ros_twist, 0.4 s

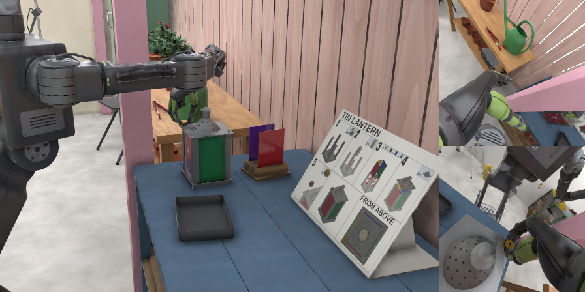R 487 -93 990, 0 1 -100, -92 40 0, 18, tips 15 30 124, 23 63 125, 6 62 125, -10 42 56, -22 41 51. L 328 326 1133, 31 -83 -46, -79 -50 37, 96, tips 15 12 123, 21 -106 124, 4 -106 125, -13 -107 122, -28 -104 102. Base. Camera -404 -1237 1427, 63 69 -34, 74 -67 0

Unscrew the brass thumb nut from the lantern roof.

right_twist: {linear: {x: 0.000, y: 0.001, z: 0.002}, angular: {x: -0.02, y: 0.00, z: 1.72}}
right_gripper: {position: 0.003}
right_thumb: {thumb_x: 0.001, thumb_y: 0.004, thumb_z: -0.003}
right_index: {index_x: 0.001, index_y: 0.002, index_z: 0.000}
right_middle: {middle_x: -0.002, middle_y: 0.001, middle_z: -0.001}
right_ring: {ring_x: 0.000, ring_y: 0.000, ring_z: 0.000}
right_little: {little_x: 0.000, little_y: 0.000, little_z: 0.000}
left_twist: {linear: {x: 0.000, y: 0.000, z: 0.000}, angular: {x: 0.00, y: 0.00, z: 0.00}}
left_gripper: {position: 0.096}
left_thumb: {thumb_x: 0.000, thumb_y: 0.000, thumb_z: 0.000}
left_index: {index_x: 0.000, index_y: 0.000, index_z: 0.000}
left_middle: {middle_x: 0.000, middle_y: 0.000, middle_z: 0.000}
left_ring: {ring_x: 0.000, ring_y: 0.000, ring_z: 0.000}
left_little: {little_x: 0.000, little_y: 0.000, little_z: 0.000}
cmd_vel: {linear: {x: 0.000, y: 0.000}, angular: {z: 0.000}}
